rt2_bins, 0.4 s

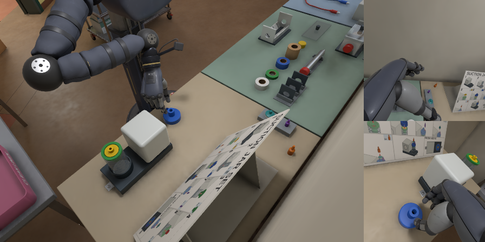R 385 -276 74, 18 11 -98, 51 -86 0, 23, tips 15 20 124, 15 73 126, 6 43 74, -10 40 66, -22 39 60. L 606 97 376, 4 -81 -59, -100 -8 4, 96, tips 15 12 123, 21 -106 124, 4 -106 125, -13 -107 122, -28 -104 102. Camera 809 -628 683, -44 43 -79, 77 63 -9

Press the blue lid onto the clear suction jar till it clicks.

0 126 129 125 128 127 128 196 128 128 128 128 128 128 128 128 128 128 128 128 128 128 128 128 128 128 128 128 128 0 128 128 128 128 128 128 128 128 128 128 128 128 128 128 128
